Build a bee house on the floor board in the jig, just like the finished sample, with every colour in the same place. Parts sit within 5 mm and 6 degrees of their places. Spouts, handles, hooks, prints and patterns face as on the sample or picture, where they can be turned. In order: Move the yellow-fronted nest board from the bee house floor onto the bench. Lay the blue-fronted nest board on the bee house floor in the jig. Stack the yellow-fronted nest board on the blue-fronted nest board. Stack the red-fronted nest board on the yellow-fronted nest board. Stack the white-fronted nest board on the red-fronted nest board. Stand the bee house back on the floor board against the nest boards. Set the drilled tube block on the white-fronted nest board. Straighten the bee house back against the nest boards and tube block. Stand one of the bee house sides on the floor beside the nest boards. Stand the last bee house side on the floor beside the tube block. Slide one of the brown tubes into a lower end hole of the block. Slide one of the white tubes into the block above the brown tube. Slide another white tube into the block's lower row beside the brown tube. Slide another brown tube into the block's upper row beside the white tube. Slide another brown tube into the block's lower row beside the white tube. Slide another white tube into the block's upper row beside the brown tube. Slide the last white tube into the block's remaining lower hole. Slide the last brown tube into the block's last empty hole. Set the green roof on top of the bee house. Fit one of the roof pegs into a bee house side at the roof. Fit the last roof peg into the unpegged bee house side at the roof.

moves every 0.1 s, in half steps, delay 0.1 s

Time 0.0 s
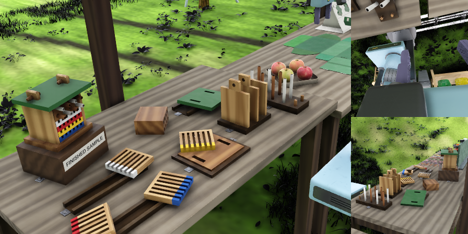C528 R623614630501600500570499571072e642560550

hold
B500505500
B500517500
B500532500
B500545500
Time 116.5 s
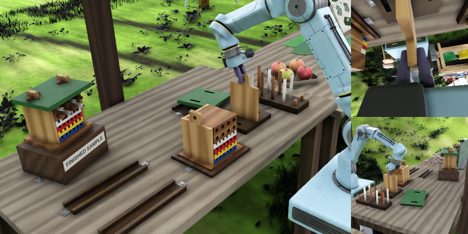C528 R548653594530591471570500571012e588577555

hold
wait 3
R500496500
R500488500
R500476500
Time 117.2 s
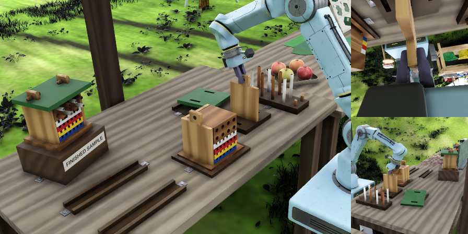C528 R548652594530591471570499571012e588577555

R499464496
R491454482
R481450466
R469464442
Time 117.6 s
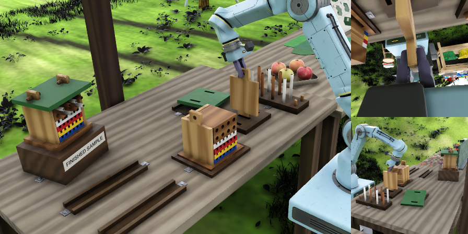C528 R548645592530591471570500571012e589576552

R461480422
R457498409
R457508405
R463514410
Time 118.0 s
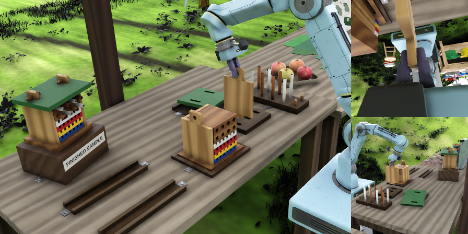C528 R540640577530591471570500571012e588572544

R469516422
R475518443
R480520464
R487516480498500500500
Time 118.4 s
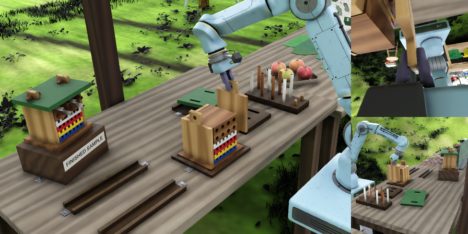C528 R532644560530591471570500571012e586571538

R493510491
R496504497
hold
hold
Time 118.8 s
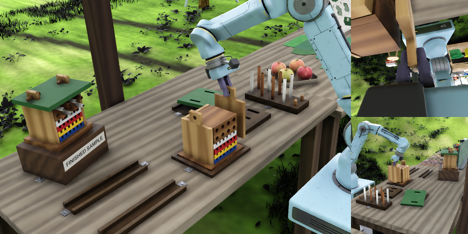C528 R530647557530591470570500571012e584572538

hold
R498500498
R495500495
R489502492
R484502489
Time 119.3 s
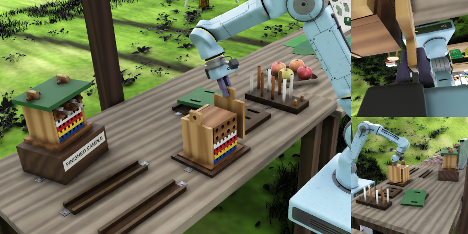C528 R530647557530591470570500571012e584572538

R482504485
R482504485502500500500
R484504487
R488506490
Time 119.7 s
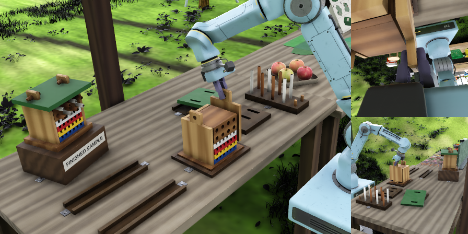C528 R526648554530591471570500571012e582573538

R492508497
R498510500
R500510500
R500512500
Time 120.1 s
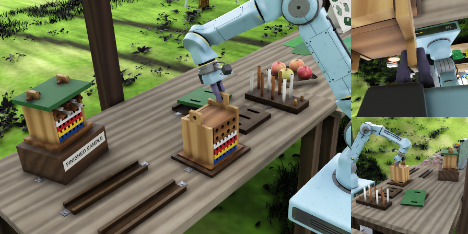C528 R524649552529591471570500571012e580573538

R500516500
R500520500
R502522500
R502526500
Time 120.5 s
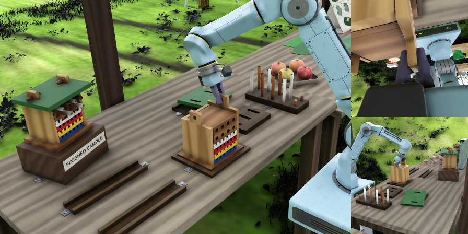C528 R524651552530591471570500571012e579574538

R502526500
R500526500
R502524500
R502522500
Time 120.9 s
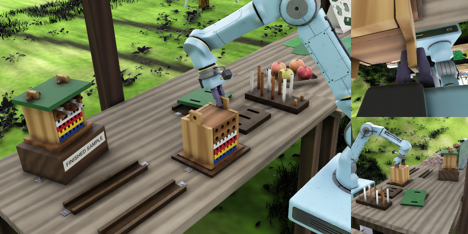C528 R524653552529591471570500571012e579574539

R502518500
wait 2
R502514500
R502512500
R502508500
R502504500
R502500500
R502500500498500500511
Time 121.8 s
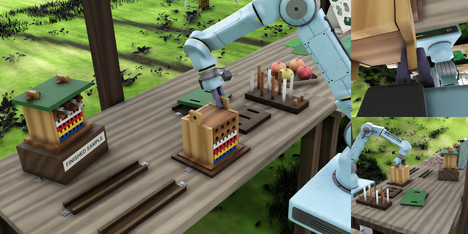C528 R524654552529591471570500571012e579574539

R502498500
hold
hold
hold
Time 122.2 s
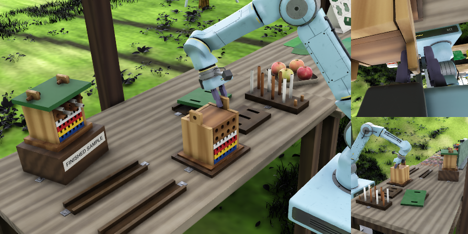C528 R524654552529591471570500571023e579574539

hold
R500496500
R498488498
R498472498502498500500
R498460498
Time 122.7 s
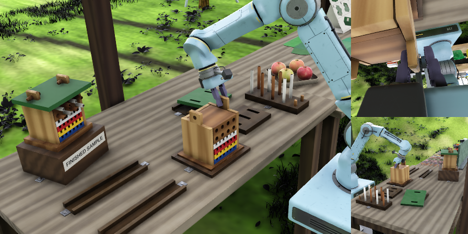C528 R524652552529591471570500571023e579574538

R500458500505500505500
R502464502512500512477
R506476503519500519500
R506488503522502524500
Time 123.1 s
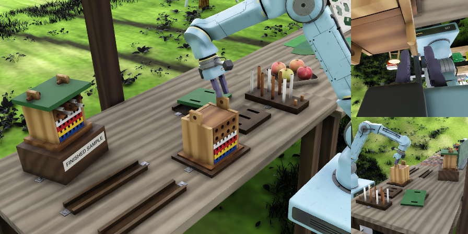C528 R524644552526594475570500571022e583571535

R503492505524502524500
R503494505524500524500
R503500505521500522500
R504504503515502517500
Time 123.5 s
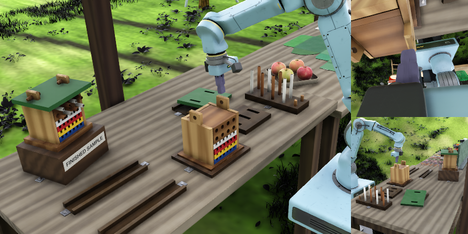C528 R525642553506600494570500571000e595564526

R504512503509500510500
R502516502504500503500
R500516502
R500514500
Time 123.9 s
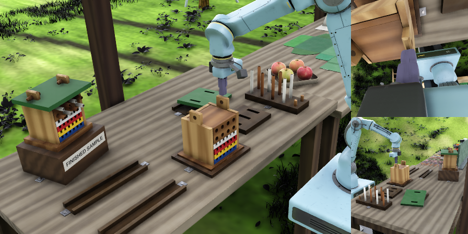C528 R526644554500600500570500571000e597563525

R500514498
R500516500500500500500
R500522500
R500528500
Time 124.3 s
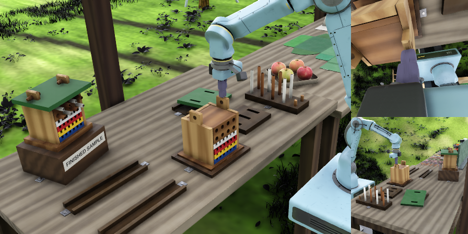C528 R526645554499600500570500571000e596563525

R500530498
R500532500
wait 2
R500528500
R500522500
R500508500
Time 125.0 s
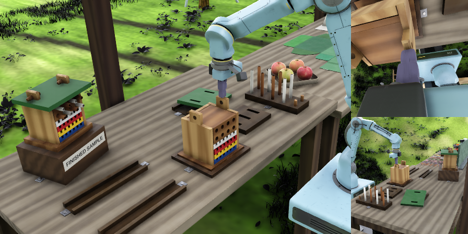C528 R525645554499600500570501571000e596563525

R498494498
R486480485
R473474471
R455482456
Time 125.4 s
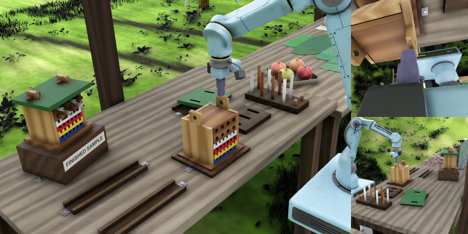C528 R523642551500600500571500571000e596563524

R444494446
R438500437
R440502437
R448504447
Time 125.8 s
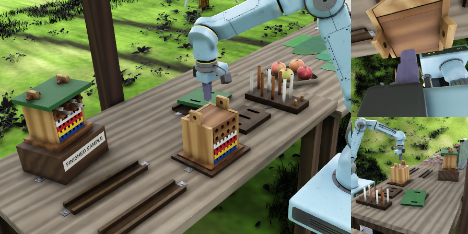C528 R511641539500600500570500571000e589565523

R457506456
R473512471e477510504
R488518488
R498518500
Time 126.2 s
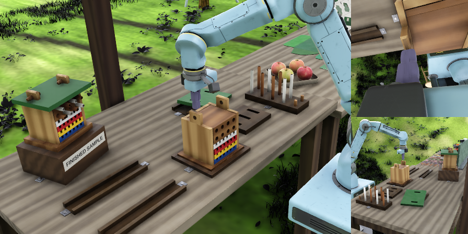C528 R503643531500600500570500571000e582568523

R500516498
R500516500
R500516500
R500522500
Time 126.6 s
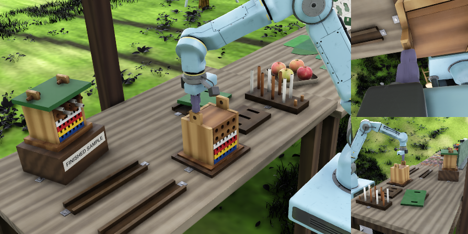C528 R503645531499600500570500571000e581569523

R500526500
R500530502
R500532502
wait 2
R500528502
R500520502
R500510502
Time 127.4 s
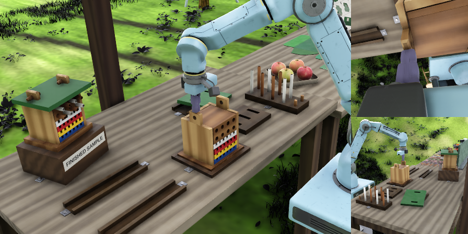C528 R503645531498600500570501571000e581569523

R500498502
R500490500
R500488500
R500492500
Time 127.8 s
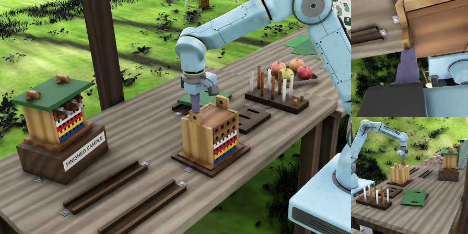C528 R503644531500600500571500571000e581569523

hold
hold
R500492500
R500486500
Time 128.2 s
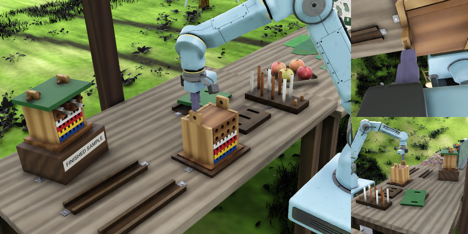C528 R503643531500600500571500571000e582568523

R500482500
R500484500
hold
hold
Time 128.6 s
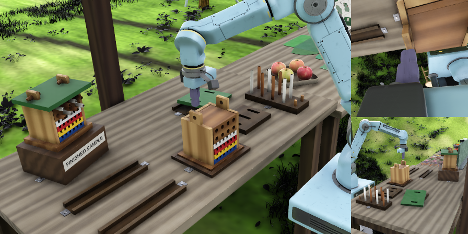C528 R503640531500600500571500571000e582568523

R500500500
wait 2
B500493500
B500482500
B500469500
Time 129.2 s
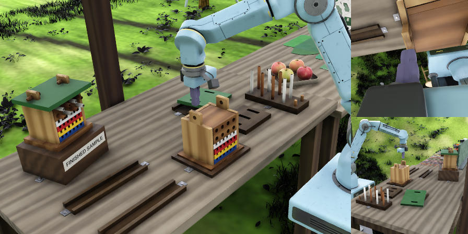C528 R503640531500600500571500571000e583568523

B500458500
B500449500
B500442500
B500440500
